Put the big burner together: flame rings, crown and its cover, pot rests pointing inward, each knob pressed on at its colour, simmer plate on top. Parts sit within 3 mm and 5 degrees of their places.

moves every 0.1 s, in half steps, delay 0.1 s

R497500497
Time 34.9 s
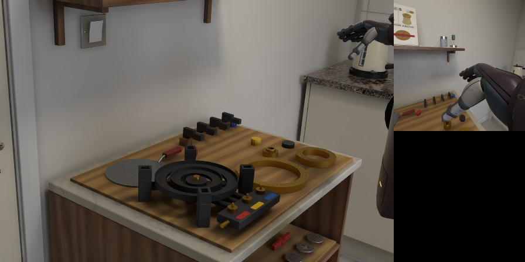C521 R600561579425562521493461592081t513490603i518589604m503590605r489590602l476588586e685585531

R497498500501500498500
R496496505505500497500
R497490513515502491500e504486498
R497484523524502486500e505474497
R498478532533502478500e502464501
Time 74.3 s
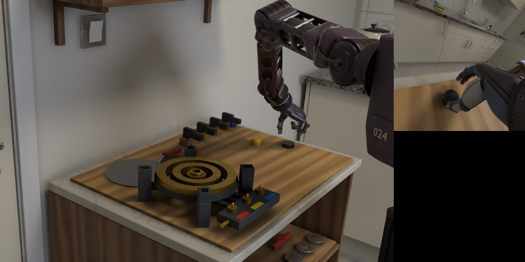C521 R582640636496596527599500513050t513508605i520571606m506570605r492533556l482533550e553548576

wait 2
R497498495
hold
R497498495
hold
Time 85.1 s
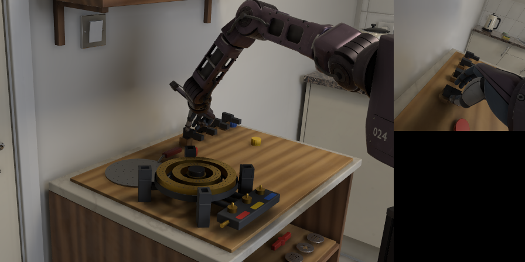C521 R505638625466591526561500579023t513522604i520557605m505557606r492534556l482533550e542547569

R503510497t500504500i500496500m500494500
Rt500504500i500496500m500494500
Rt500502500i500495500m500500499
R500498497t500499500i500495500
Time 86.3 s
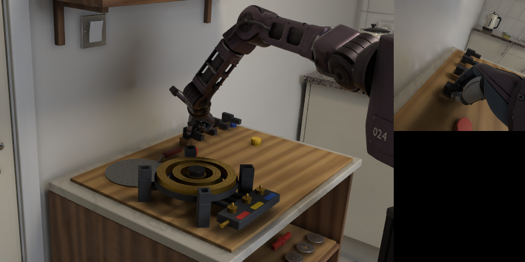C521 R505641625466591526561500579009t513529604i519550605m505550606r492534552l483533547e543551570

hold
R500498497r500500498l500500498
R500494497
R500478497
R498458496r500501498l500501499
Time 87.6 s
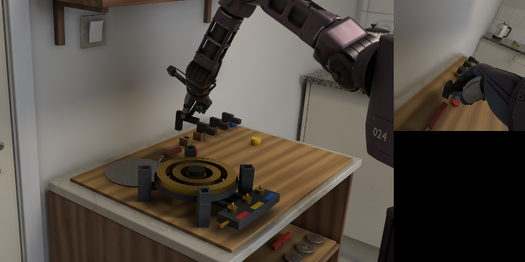C521 R500621606462590519545500589009t513528604i520550605m506549605r491535547l482535543e538525559

R468476374500468500500e492468468
R469480375500470500500e486476466
R469484373500470500500e483482466
R469488373498468499500e481490469
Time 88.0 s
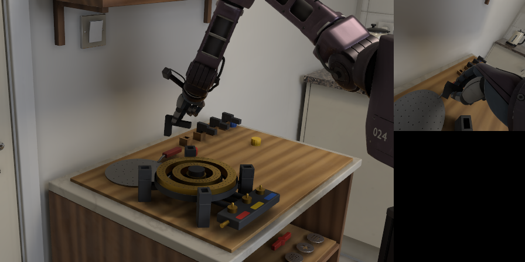C521 R493616578459590510523500597009t513528604i520550605m506549605r491535547l482535543e537518552

R469492373498468499500e477496468
R471496377500470500500e472502465
R471504379500470500500e472518477
R472506388499472502500e474526487
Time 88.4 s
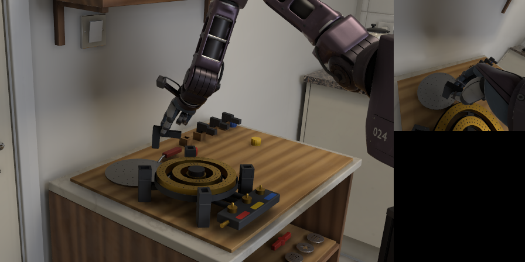C521 R487615552458591501501500600009t513528604i520550605m506549605r491535547l482535543e532516545

R479508417497478500500t502520492i499492497m498487493r500501500
R487510443499484502500
R494506469
R498502486
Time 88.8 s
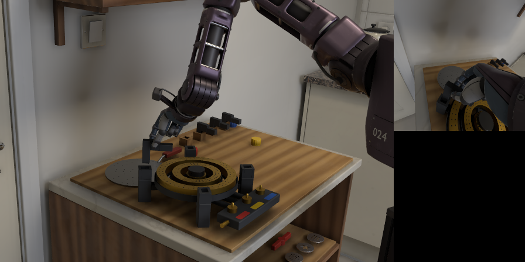C521 R483617537458591495488500599009t514528605i520550605m504549605r491536547l482535543e527520541

R502498494t501520492m501489495
R503498497
hold
hold
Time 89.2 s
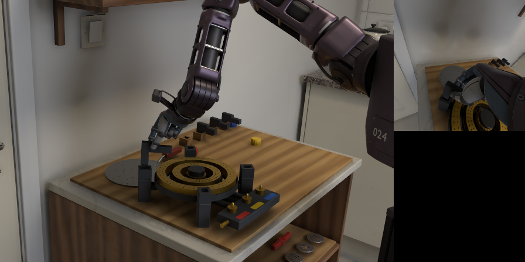C521 R483617536458590494487500599009t514528605i520550605m505549605r491536547l482535543e526521540

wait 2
R504498501
hold
Rt500520492m499488493
hold
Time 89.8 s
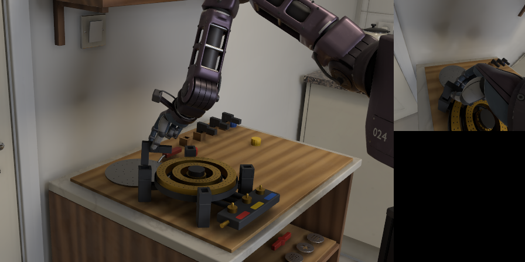C521 R483617536458590494487500599009t514528605i520550605m505549605r491536547l482535543e526521540

hold
R503498497501496498500
R503500497504490498500
R501504498505488497500
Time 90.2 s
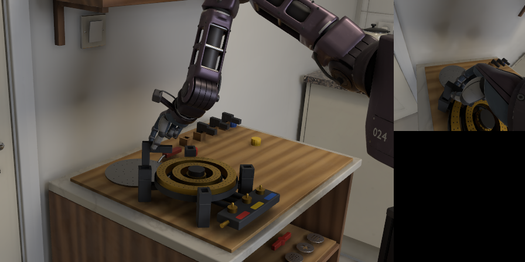C521 R483617536458591494486500599009t514528605i520550605m503548605r491536547l482535543e526521540

R501508498505490497500
R501508498
R503510500t499520492m501489494
R503510500
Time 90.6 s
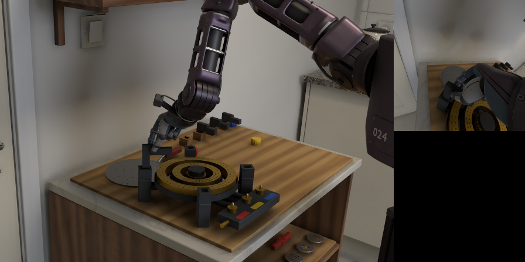C521 R483619536460592494480497598009t514528605i520550605m503548605r491536547l482535543e525522540

R501512498
R500498497
R498496499
hold
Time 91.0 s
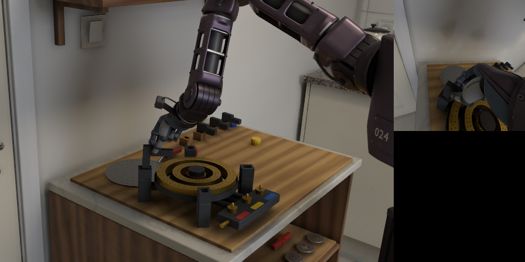C521 R483619536460591494480497598009t513528605i520550605m504548604r491536547l482535543e525523540

hold
hold
R504496498
R501500498500498500500
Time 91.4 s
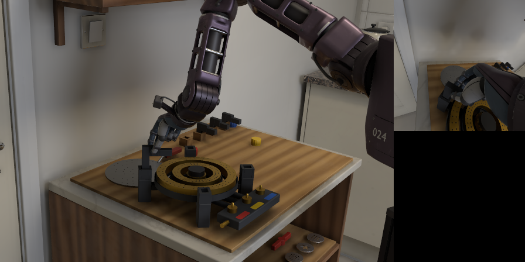C521 R483619536460592494480497598009t513528605i520550605m504548604r491536547l482535543e525522540

R501504498
R503508500
R504510498
R504510498
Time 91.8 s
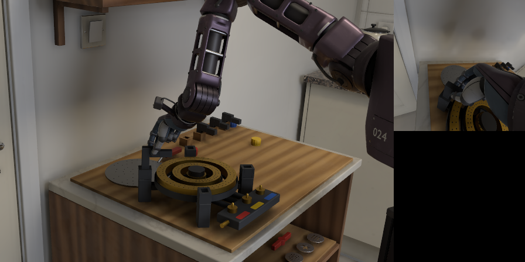C521 R483620536460592494479497598009t513528605i520550605m504548604r491536547l482535543e525523540

R503510500
R503510500
R503510500
R503510497502500501500
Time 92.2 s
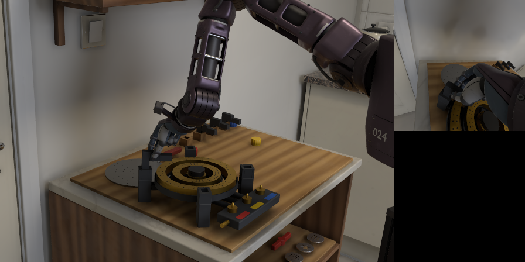C521 R483623536460592494479497598009t513528605i520550605m504548605r491536547l482535543e524526540

R503510497t499517494i499494498m500491496
R503508500t500507498i500498499m500496498
R503502500t500499500i500501500m500501500
Rt500497500i500503500m500503500
